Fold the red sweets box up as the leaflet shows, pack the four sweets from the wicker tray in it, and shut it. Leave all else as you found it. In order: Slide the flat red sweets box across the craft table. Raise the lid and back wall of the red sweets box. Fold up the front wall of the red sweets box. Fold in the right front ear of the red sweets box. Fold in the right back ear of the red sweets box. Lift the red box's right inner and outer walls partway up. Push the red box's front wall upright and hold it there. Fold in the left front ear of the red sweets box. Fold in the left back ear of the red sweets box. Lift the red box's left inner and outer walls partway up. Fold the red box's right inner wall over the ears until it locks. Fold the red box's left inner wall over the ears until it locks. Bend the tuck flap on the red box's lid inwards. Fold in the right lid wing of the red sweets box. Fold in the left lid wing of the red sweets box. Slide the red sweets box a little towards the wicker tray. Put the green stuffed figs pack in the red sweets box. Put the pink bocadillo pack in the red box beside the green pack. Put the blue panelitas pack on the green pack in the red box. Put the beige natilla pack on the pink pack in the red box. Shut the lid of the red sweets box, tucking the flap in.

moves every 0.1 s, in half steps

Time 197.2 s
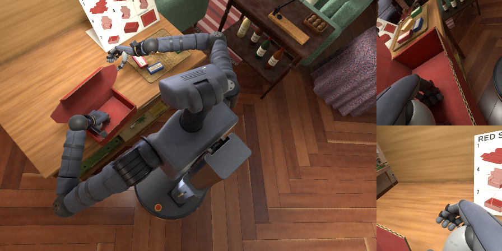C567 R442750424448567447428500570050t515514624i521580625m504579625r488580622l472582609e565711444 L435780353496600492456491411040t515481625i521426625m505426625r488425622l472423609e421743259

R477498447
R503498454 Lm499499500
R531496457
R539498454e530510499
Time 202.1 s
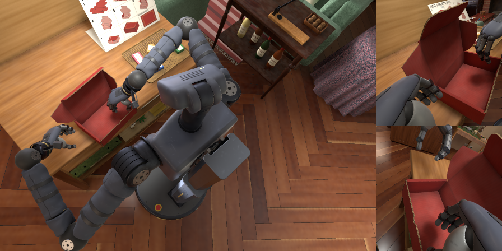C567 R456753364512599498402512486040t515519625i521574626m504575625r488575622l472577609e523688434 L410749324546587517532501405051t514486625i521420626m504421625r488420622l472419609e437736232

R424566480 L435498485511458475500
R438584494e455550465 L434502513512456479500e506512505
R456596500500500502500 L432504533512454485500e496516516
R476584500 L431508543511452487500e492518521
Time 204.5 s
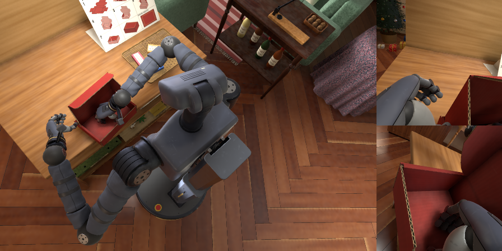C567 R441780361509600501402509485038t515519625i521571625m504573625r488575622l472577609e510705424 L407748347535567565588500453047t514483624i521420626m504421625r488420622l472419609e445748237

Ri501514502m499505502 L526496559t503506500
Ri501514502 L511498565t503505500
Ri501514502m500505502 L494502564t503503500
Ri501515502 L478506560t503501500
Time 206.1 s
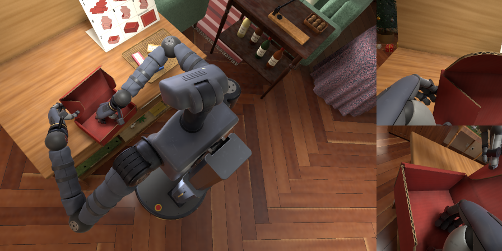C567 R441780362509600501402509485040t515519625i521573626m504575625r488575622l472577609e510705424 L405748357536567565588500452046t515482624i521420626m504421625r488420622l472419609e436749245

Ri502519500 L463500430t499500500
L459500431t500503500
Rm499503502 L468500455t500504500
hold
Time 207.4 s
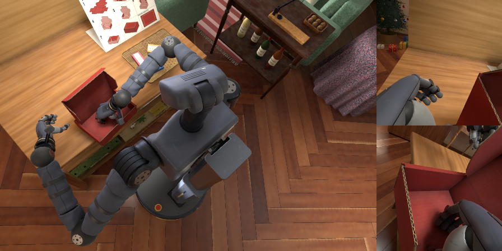C567 R441780361509600501402509485041t515519625i521575625m504575625r488575622l472577609e510705424 L397748344536567565588500452050t515485624i521420626m504421625r488420622l472419609e441744236

R504504502t500504500i500505501m500498501r500496500l500497500
R508478505t500507499i500499500m500498500l500496500
R517444508t501515497i499488498m500494498
R531414509t502523493i499482496m500492497e522436524
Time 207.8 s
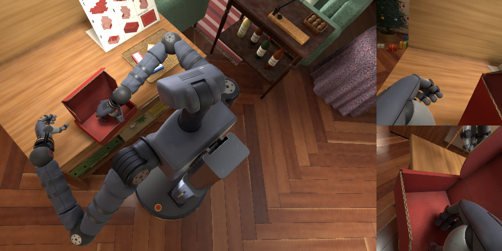C567 R444772363512599502402512485026t516530623i521571625m504571625r488572622l472573609e512701425 L396748344536567565588499452050t515485624i521420626m504421625r488420622l472419609e440744236

R541404510500506500500t501519495i499486497e526432525 L504498500e502500500
R543412510500516500500t499489503i500503501m500501501e528440521 Le504506504
R540440506502530502500
R536466504501544506500
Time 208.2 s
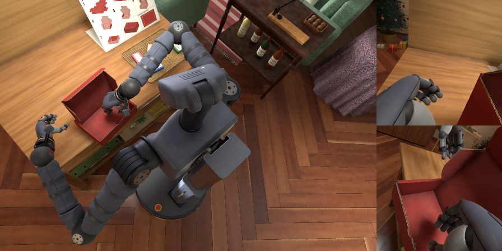C567 R452756364510600501400510501028t515527624i521570625m504570625r488572622l472573609e517689430 L397748344536567565588499452050t515485624i521420626m504421625r488420622l472419609e441745236

R534486499501552508500
R532496497501552506500
R530502497503552506500
R528506497503550506500e470508477
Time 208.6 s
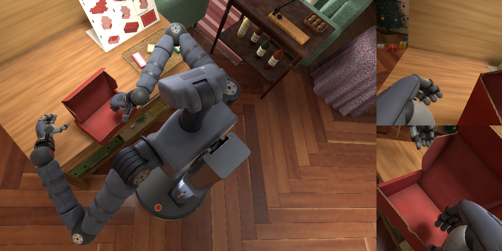C567 R459755364504600499408504539033t515523625i521571625m504571625r488572622l472573609e514690428 L397748344536567565588499452050t515485624i521420626m504421625r488420622l472419609e441745236

R524518496503546506500e468518475
R520528498501540506500e470526477
R512522497502524504500
hold
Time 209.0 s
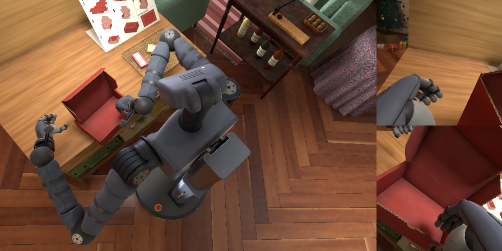C567 R462759363499600500420500560033t515523625i521571625m504571625r488572622l472573609e509694423 L397748344536567565588499452050t515485624i521420626m504421625r488420622l472419609e441745236

R502502500
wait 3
L502498500
R502498498 L504498498
L504498498
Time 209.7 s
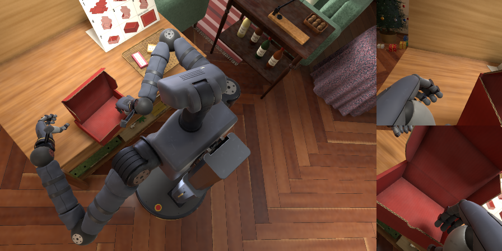C567 R463759363500600500420500559033t515523625i521571625m504571625r488572622l472573609e509694423 L397748344536567565588499452050t515485624i521420626m504421625r488420622l472419609e441745236

hold
hold
hold
R502532500t500506500i500496500m500495500r500494500l500495500
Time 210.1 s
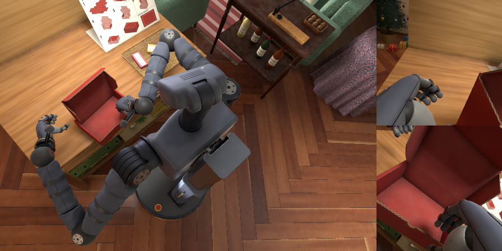C567 R463759363500600500420499559032t515523625i521571625m504571625r488571622l472573609e509694423 L397748344536567565588499452050t515485624i521420626m504421625r488420622l472419609e441745236

R502558500
R502546500t500506500i500495500m500494500r500494500l500495500
R500518502t500505500i500495500m500494500r500494500l500495500
R500504500t500505500m500494500r500494500l500495500
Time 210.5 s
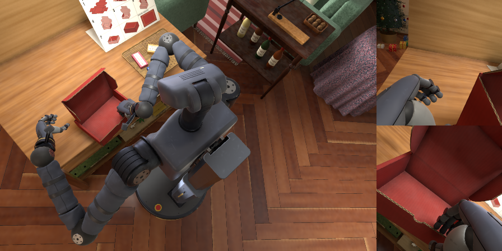C567 R463767363500600500419500559018t515531625i521564625m504563626r488563622l472566609e508700423 L397748344536567565588499452050t515485624i521420626m504421625r488420622l472419609e441745236

R500504500t500505500i500495500m500494500r500494500l500494500
Rt500505500i500495500m500494500r500494500l500494500
R500504500t500505500i500495500m500494500r500494500l500494500
Rt499505500i500495500m500494500r500494500l500494500
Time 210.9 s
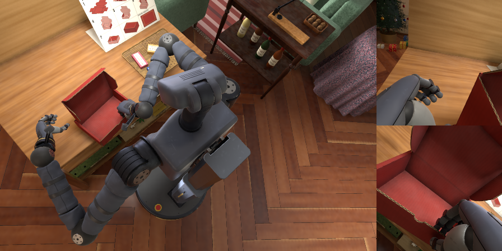C567 R463768363500600500420500559006t516537625i521559625m504556626r488556622l472559610e508700423 L397748344536567565588499452050t515485624i521420626m504421625r488420622l472419609e441745236

R502502502t499505500i500495500m500494500r500494499l500494500
R500502516t500506500i500495500m500500499l500495500
R501502534t500501499i500495500r500499499
R499502548500498500500t500507498i500498499m500497499r500499500l500495500e533482530
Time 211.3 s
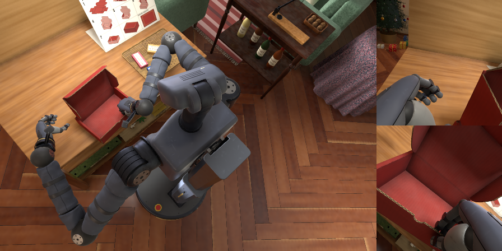C567 R463768368500600500419500559001t515538625i521554626m504554625r488553622l472553610e511700425 L397748344536567565588499452050t515485624i521420626m504421625r488420622l472419609e441745236

R499500552t501515495i500495498m500494499r500498499
R499500550t502523491i500492496m501492498
R498500540t502524490i499490496m501493497r500497498l501498499
R500500524500498500500i499489495m501492496
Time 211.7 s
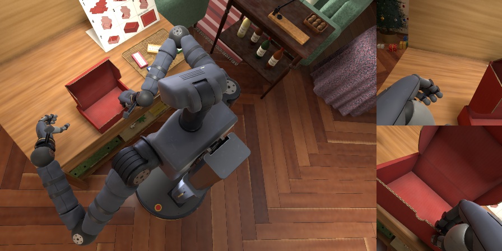C567 R463768377500600500419500558000t516541625i521554625m504552626r487551621l472549609e519697431 L398748344536567565588499452050t515485624i521420626m504421625r488420622l472419609e441745236

hold
R500500502500500500500i499488495r500499500l500499500
hold
hold
R500496500t501511496i500494498m500496498
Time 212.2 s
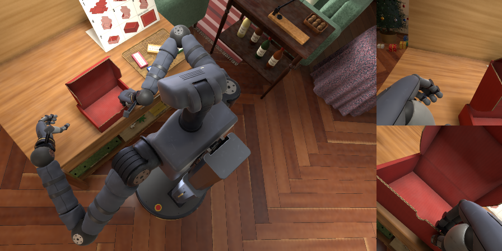C567 R463768378500600500418500558000t515541625i520554625m504552626r487551621l472549609e520696432 L397748344536567565588499452050t515485624i521420626m504421625r488420622l472419609e441745236

R500494500t501500500i501500500m500499500r500500499l500501500
R500488500t500499500i500501500m500502500r500502500
R502476500t500498500i500503500m500503500r500503500l500504500
R504448504t500497500i500504500m500504500r500505500l500505500
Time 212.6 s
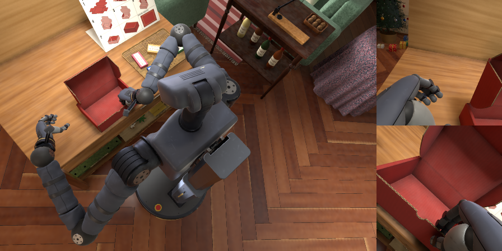C567 R463764378500600500418500558002t516538625i521557625m504555626r487553621l473551609e520695432 L397748344536567565588499452050t515485624i521420626m504421625r488420622l472419609e441745236

R509428513t499492500i500508500m500508500r500508500l499512500e521448510
R528442541500494500500t499485499i500515500m500514499r500512500l500516500e559450530
R547472571500490498500t499479499i500521500m500517499r500521501l500525500e603470551
R559494592498488500500t500475500i500525500m500525500r500525501l500525501e630484549
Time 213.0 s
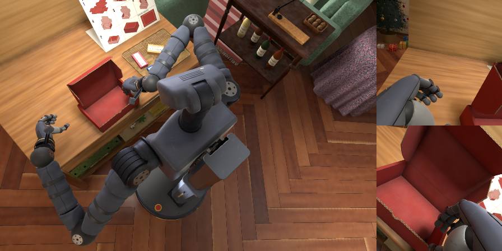C567 R470754389500600500416500554037t515521624i521575626m504571625r487571622l472574610e533686438 L397748344536567565588499452050t515485624i521420626m504421625r488420622l472419609e441745236

R561502597498486500500t500476500i500523500m500521501r500526500l499523499e644494543
R559502594500480500500i500513500m500518500r500518500l501513498e654498530
R557504594500474500500l501508497e659500514
R555502596500466500500e655496498
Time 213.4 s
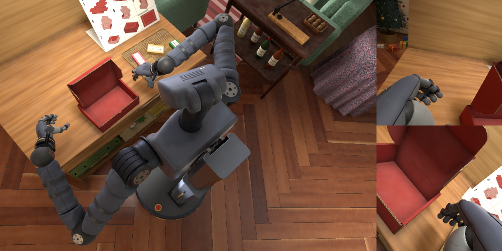C567 R482755409500600499408500539076t515501625i521592626m504592625r487593622l473592608e565685445 L397748344536567565588499452050t515485624i521420626m504421625r488420622l472419609e441745236

R554500598500462498500e638490484
R553502596500462498500e619494478
R549500591500462500500e595498473
R545498589502464502500e573500475
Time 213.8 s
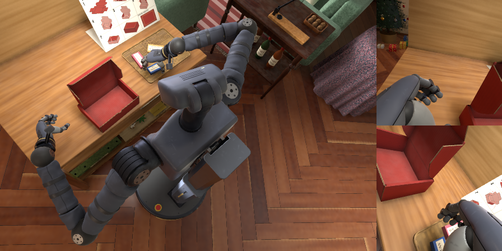C567 R494755430501600499401501512077t515500624i521592626m504593625r487593622l473591608e591684440 L398748344536567565588499452050t515485624i521420626m504421625r488420622l472419609e441745236

R542500585502464500500e554510481
R544500585500464500500e540522486
R549502589500462500500e529528489
R551500594500460500500
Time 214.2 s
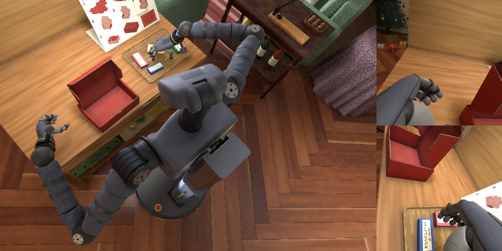C567 R504755449500600500401500485077t515500624i521592626m504593625r487593622l473591608e601688437 L398748344536567565588499452050t515485624i521420626m504421625r488420622l472419609e441745236

R551500596500458500500
R550500598500458500500
R550500598500458500500
R552502598500458500500e454504519
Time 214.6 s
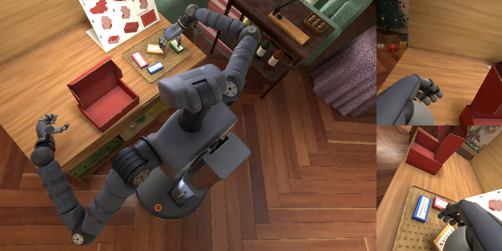C567 R515755470500600499410499456077t515500624i521592626m504593625r487593622l473591608e598691438 L398748344536567565588499452050t515485624i521420626m504421625r488420622l472419609e441745236

R552504598502458498500e439506524
R547518591502462498500e427514525
R537550570502470500500e428526521
R523564547502480500500
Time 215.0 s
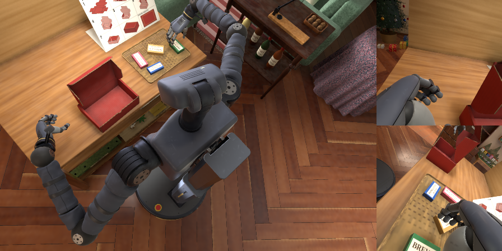C567 R524762487499600499424499435077t515500624i521592626m504593625r487593622l473591608e585694443 L397748344536567565588499452050t515485624i521420626m504421625r488420622l472419609e441745236

R512542523502490498500
hold
hold
hold
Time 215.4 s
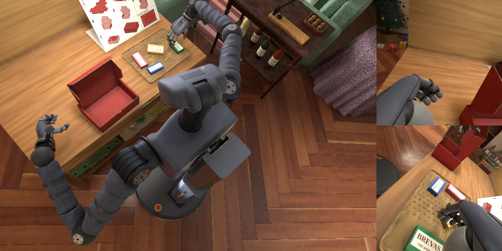C567 R525765489500600500426500433077t515500624i521592626m504593625r487593622l473591608e580697444 L398748344536567565588499452050t515485624i521420626m504421625r488420622l472419609e441745236

hold
hold
R500502502
hold
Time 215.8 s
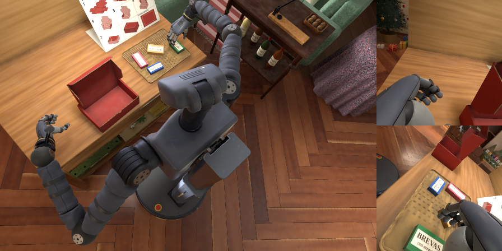C567 R525765489500600500426500433077t515500624i521592626m504593625r487593622l473591608e580697444 L398748344536567565588499452050t515485624i521420626m504421625r488420622l472419609e441745236

R500500500
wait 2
R502532502
R504564504
R502570504
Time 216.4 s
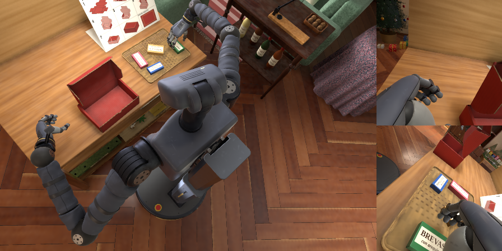C567 R525770489500600500426500433077t515500624i521592626m504593625r487593622l473591608e578701444 L398748344536567565588499452050t515485624i521420626m504421625r488420622l472419609e441745236

R502552502
R500526500
hold
R500502498t500501500
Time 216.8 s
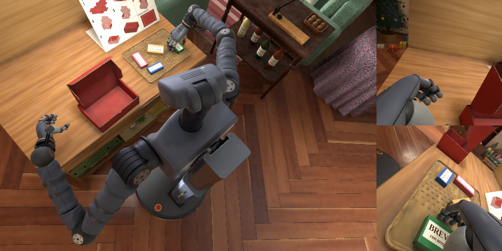C567 R525779490500600500426500433078t515500624i521592626m504593625r487593622l473591608e575705444 L398748344536567565588499452050t515485624i521420626m504421625r488420622l472419609e441745236

hold
Rt500502500
hold
Rt500501500i500497500m500495500r500496500l499494501
Rl499494501
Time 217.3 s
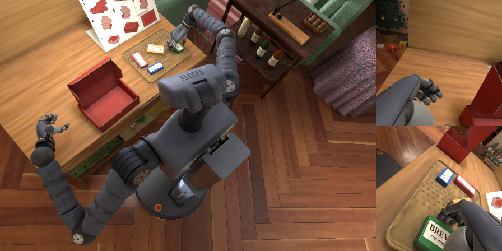C567 R526779490500600500426500433078t515500624i521592626m504593625r487593622l473591608e575705444 L398748344536567565588499452050t515485624i521420626m504421625r488420622l472419609e441745236

Ri500497499m500495500r500496500l499496500
Ri500497500m500495500r500496500l499501499
Ri500496500m500495500r500495500l499503498
Ri500495500m500495500l499506498
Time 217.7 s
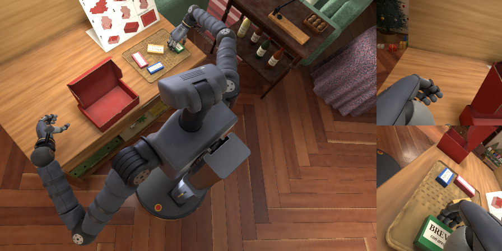C567 R526779489500600500426500433073t514499624i521588625m504586625r487588622l473582611e575705444 L398748344536567565588499452050t515485624i521420626m504421625r488420622l472419609e441745236

Ri500496500m500495500r500495500l499508498
Ri500495500m500495500r500495500l499508498
Ri500495500m500495500r500495500
Ri500495500m500495500r500495500
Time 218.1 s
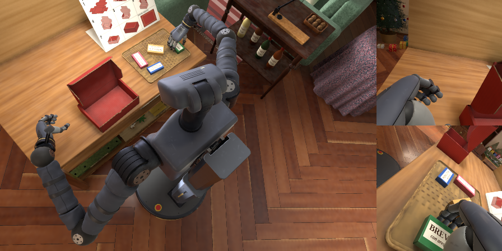C567 R525779489500600500426500433066t514499624i521581625m504579625r487581622l472590609e575705444 L398748344536567565588499452050t515485624i521420626m504421625r488420622l472419609e441745236

Ri500495500m500501500r500495500
Ri500495500m500502500r500495500
Ri500495500m500502500r500495500
Ri500495500r500494500
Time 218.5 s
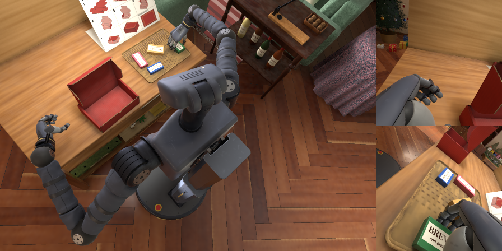C567 R525779489500600500426500433063t514499624i521575625m504580625r487575622l472590609e575705444 L398748344536567565588499452050t515485624i521420626m504421625r488420622l472419609e441745236

Ri500495500r500494500
Ri500495500r500494500
Ri500495500r500494500
Ri500494500r500500499
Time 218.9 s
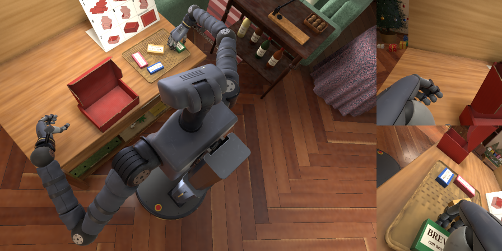C567 R525779489500600500426500433061t514499624i521570626m504580625r487570622l472590609e575705444 L397748344536567565588499452050t515485624i521420626m504421625r488420622l472419609e441745236

Rt501507501i500499500m500499500r500500499
Rt501512501i500498499m500498499
Rr500499500
Ri500496499m500497500
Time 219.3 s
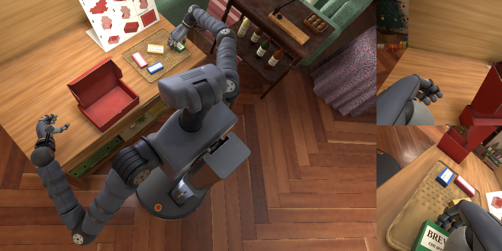C567 R526779490500600501426500433057t514502624i521569625m504578625r487571622l472590609e575705444 L398748344536567565588499452050t515485624i521420626m504421625r488420622l472419609e441745236

R498490500498500500500t501510500i500495499m500498500
R498470500t501512500m500498500
R498440498t501513500i500493498m500498499r500497499e518464502
R498412496500502500500t500513500i500491498m500497500e530452499
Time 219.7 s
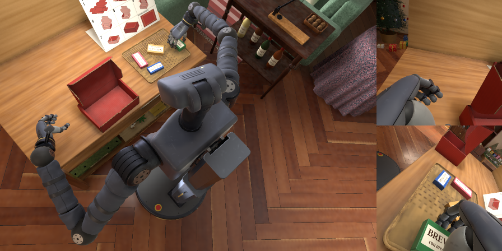C567 R525773490500600500426500433053t515504624i521569625m504575625r487571622l472590609e577701444 L397748344536567565588499452050t515485624i521420626m504421625r488420622l472419609e441745236

R490404481500508500500e547448493
R477420453500518500500e564454484
R465446430500528500500
R456476415500536500500
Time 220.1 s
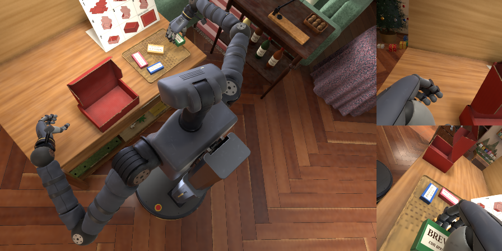C567 R521756481501600500418501443052t515504624i521569625m504573625r487571622l472590609e590692441 L397748344536567565588499452050t515485624i521420626m504421625r488420622l472419609e441745236

R451492407500538502500
R450498402500538502500
R449498404500540502500e532488485
R449498404498540500500
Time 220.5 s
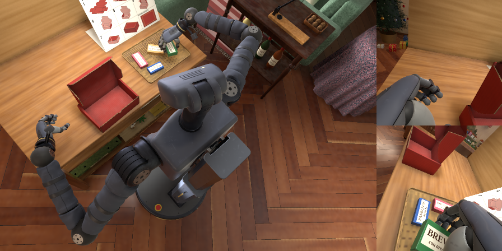C567 R510755461501600501405501469052t515504624i521569625m504573625r487571622l472590609e601690437 L398748344536567565588499452050t515485624i521420626m504421625r488420622l472419609e441745236

R451500405498538500500
R453500407500538502500
R453498409500538502500
R453498411498536500500t499512500r501497499
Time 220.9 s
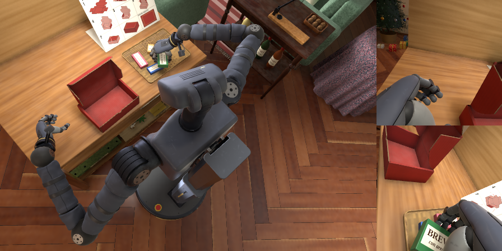C567 R500755441501600500400501496052t515504624i521569625m504573625r487571622l472590609e600687437 L398748344536567565588499452050t515485624i521420626m504421625r488420622l472419609e441745236

R453498411498536500500e454504519
R453500409500538500500e439520522
R451500409500540502500e421512526
R449498408500540502500
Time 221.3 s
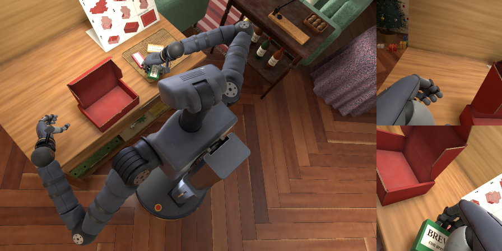C567 R489756421501600500403501523052t515504624i522569625m504573625r488571621l472590609e587689442 L398748344536567565588499452050t515485624i521420626m504421625r488420622l472419609e441745236

R445496406500538502500
R443500408500536500500
R439500411500532500500e343506498
R434500417500526500500e343508480
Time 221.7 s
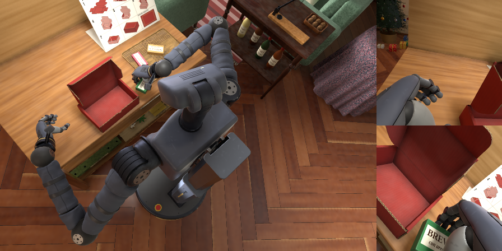C567 R477755401500600500412500548052t515504624i522569625m504573625r488571621l472590609e557690445 L398748344536567565588499452050t515485624i521420626m504421625r488420622l472419609e441745236

R430500420500522500500e353510467
R427500422500518500500e364510456
R425500424500516500500e373510445
R423500424500516500500e382510436
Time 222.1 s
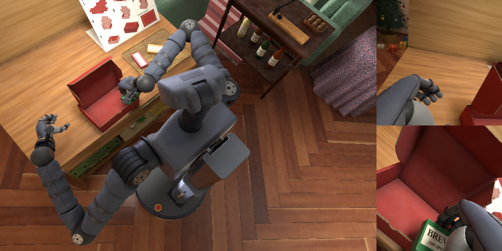C567 R461755385500600500420500560052t515504624i522569625m504573625r488571621l472590609e526693436 L397748344536567565588499452050t515485624i521420626m504421625r488420622l472419609e441745236

R421504430500514500500e394510431
R413508445500510500500
R405510462500506500500
R400512476500502502500e447538444
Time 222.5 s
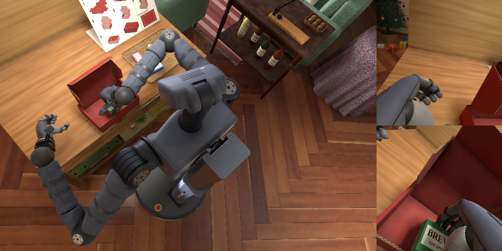C567 R442757372501600500425501567052t515504624i522569625m504573625r488571621l472590609e507696421 L397748344536567565588499452050t515485624i521420626m504421625r488420622l472419609e441745236

R411512487e462552454
R450510497e481536474
R486504503e497518494
Re502500502
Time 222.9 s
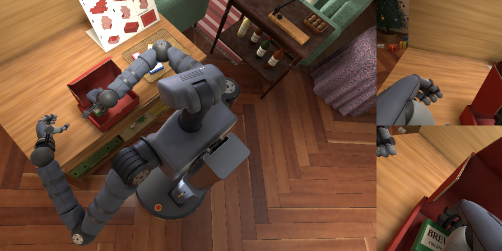C567 R430759371501600500425500567052t515504624i522569625m504573625r488571621l472590609e502703415 L397748344536567565588499452050t515485624i521420626m504421625r488420622l472419609e441745236

hold
hold
R493530505500508500500e501540492
R489564511500514500500e504582482
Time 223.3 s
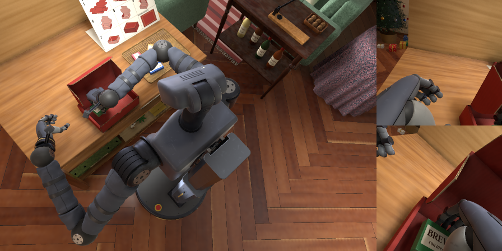C567 R430759371500600500426500567052t515504624i522569625m504573625r488571621l472590609e502706415 L397748344536567565588499452050t515485624i521420626m504421625r488420622l472419609e441745236

R493584507500510500500e514604479
R500582502e518594480
R502564500e518572482
R502540500e516550485
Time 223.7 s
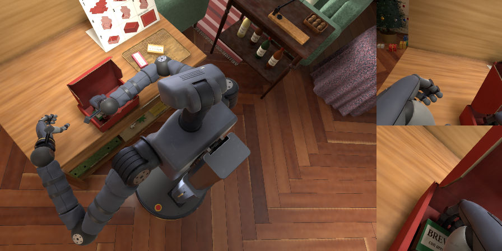C567 R429776372500600500430500571052t515504624i522569625m504573625r488571621l472590609e505725410 L397748344536567565588499452050t515485624i521420626m504421625r488420622l472419609e441745236

R500518500e507526491
R500506500
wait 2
R502502500t500506500i500496499r500499500
R502498500t500501500i500501500r500500501
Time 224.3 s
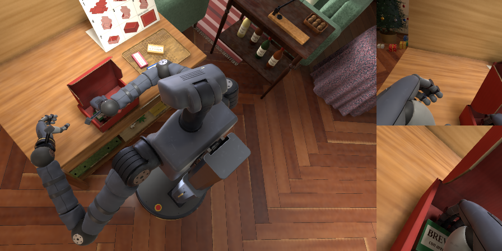C567 R429780372500600500430500571053t515503624i522569625m504573625r488571621l472590609e506728410 L398748344536567565588499452050t515485624i521420626m504421625r488420622l472419609e441745236

R502494500t500499500i500502500m500502500r500502500l500501499
R500484500t500497500i500503500m500503500r500503500l500503499
R500452500t500496500i500503500m500505500r500504499l500504498
R502422500t500493500i500511500m500512500r500512500l500507497
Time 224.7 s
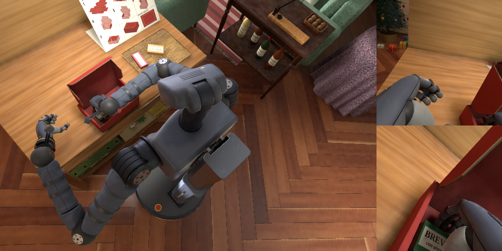C567 R429775372500600500430500571059t515500624i522572626m504576625r488574622l473592608e506726410 L397748344536567565588499452050t515485624i521420626m504421625r488420622l472419609e441745236

R504408500t500495500i500518500m500514500r500514500l500506497e484444515
R514414501t501500500r500514500l499504498e487424525
R550438505t500505500l499502499e508428541
R588466509t500507500l499500500e533458552
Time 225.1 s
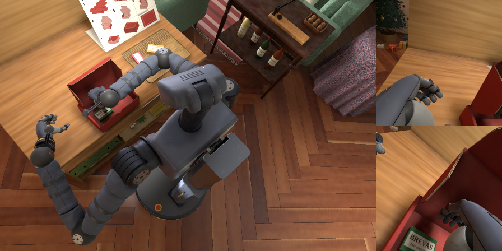C567 R431759372499600500430499571077t515497624i522589626m504589625r488589622l473593608e505713416 L397748344536567565588499452050t515485624i521420626m504421625r488420622l472419609e441745236

R604486521t500505500i499501500l499500500e552486558
R605494533498498498500
R597498550500496498500
R588500565500496498500
